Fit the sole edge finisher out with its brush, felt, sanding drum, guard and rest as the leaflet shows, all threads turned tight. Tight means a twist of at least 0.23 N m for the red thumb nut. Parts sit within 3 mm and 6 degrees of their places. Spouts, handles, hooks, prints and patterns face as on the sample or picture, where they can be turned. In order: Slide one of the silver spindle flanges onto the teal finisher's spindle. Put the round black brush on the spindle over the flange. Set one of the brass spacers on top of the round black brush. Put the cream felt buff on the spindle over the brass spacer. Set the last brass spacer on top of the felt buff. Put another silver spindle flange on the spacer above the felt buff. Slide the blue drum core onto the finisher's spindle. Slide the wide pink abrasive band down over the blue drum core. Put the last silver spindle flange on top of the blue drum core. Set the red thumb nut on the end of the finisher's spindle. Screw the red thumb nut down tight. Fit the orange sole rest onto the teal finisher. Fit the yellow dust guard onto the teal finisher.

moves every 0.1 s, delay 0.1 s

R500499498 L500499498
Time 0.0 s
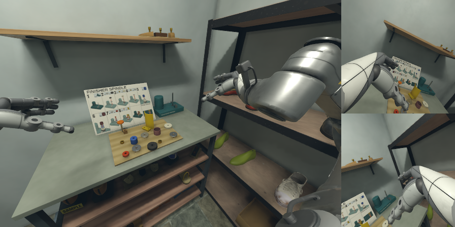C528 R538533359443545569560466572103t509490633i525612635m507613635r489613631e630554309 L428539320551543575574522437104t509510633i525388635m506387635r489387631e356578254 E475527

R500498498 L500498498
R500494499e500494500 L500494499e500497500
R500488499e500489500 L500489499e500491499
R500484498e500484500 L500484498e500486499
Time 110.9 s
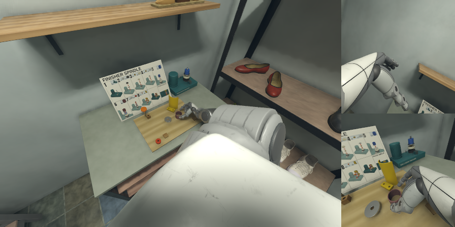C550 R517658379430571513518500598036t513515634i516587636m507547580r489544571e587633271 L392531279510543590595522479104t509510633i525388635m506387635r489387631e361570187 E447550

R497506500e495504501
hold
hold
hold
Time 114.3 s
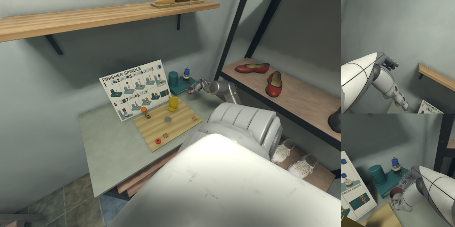C550 R538635421434571526537500593026t514521634i517578635m507549568r489546560e590625308 L392530279510543590595522479104t509510633i525388635m506387635r489387631e360570187 E447550

R505480547501507500500e488489542
R500480547501507499500e484488543
R496480546501507499500e481486543
R494480547501507499500e478485543
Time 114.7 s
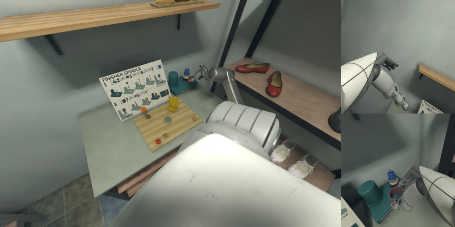C550 R540626442437570532546500589026t514521634i517578635m507549568r489546560e584619327 L393530279510543590595522479104t509510633i525388635m506387635r489387631e360570187 E447550

R493481546500507499500e476483543
R492481545500507499500
R493483542501506500500
R494492533501505500500
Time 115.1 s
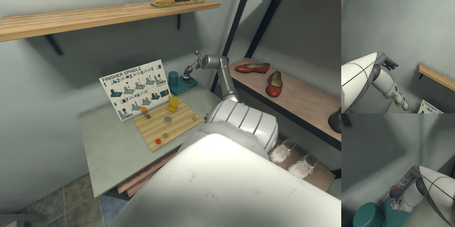C550 R538618463440571537554501584026t514521634i517578635m507549568r489546560e575610344 L393530279510543590595522479104t509510633i525388635m506387635r489387631e360570186 E447550

R496502524501504499500
R497510513
R499514504e489505502
R500510499
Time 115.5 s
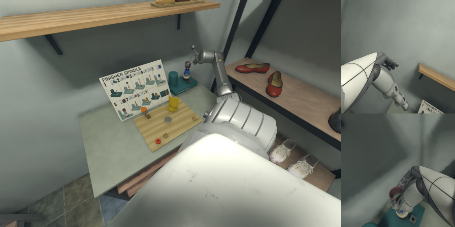C551 R537620473442571540557500582026t514521634i517578635m507549568r489546560e570609348 L393530279510543590595522479104t509510633i525388635m506387635r489387631e361570186 E447550

hold
R499499498500501500500
hold
hold
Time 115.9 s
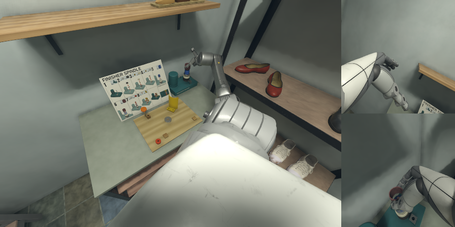C550 R537622473442571541558500582026t514521634i517578635m507549568r489546560e569610348 L393530279510543590595522479104t509510633i525388635m506387635r489387631e360570186 E447550

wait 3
R500498498
hold
hold
R501500499499500501500
R502502499498500501500
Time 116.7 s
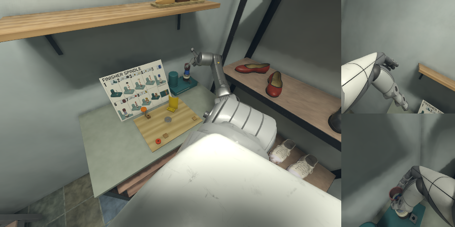C550 R537623473442571540558501582026t514521634i517578635m507549568r489546560e569609348 L393530279510543590595522479104t509510633i525388635m506387635r489387631e361570186 E447550

R502504499499500501500
R501506498
R500507498
R500506498
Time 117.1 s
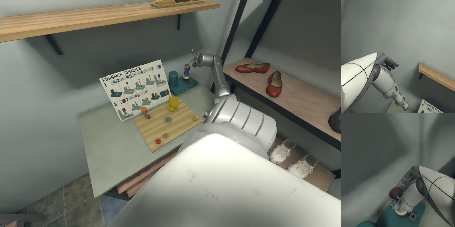C550 R537626473441570540558502582026t514521634i517578635m507549568r489546560e569610348 L393530279510543590595522479104t509510633i525388635m506387635r489387631e360570186 E447550

R500505498
hold
hold
hold
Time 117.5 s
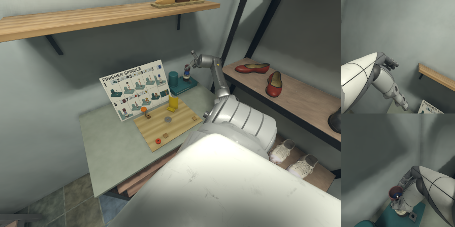C550 R537627473441570540558502582025t514521634i517578635m507549568r489546560e569610348 L393530279510543590595522479104t509510633i525388635m506387635r489387631e361570187 E447550

R500499499
hold
hold
hold
hold
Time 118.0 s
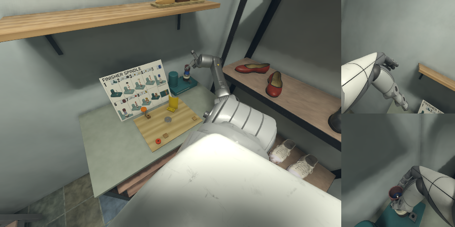C550 R537627473441571539558502582026t514521634i517578635m507549568r489546560e569610348 L393530279510543590595522479104t509510633i525388635m506387635r489387631e361570186 E447550

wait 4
Rt500504499i500496499
Rt500499500i500501500
hold
Rt500499500i500501500
Rt500499500
Rt500498500i500501500
Rt499496500i500505500m500500501r500500501
Rt500497500m500499506r500498505
Rt500499500r500499506
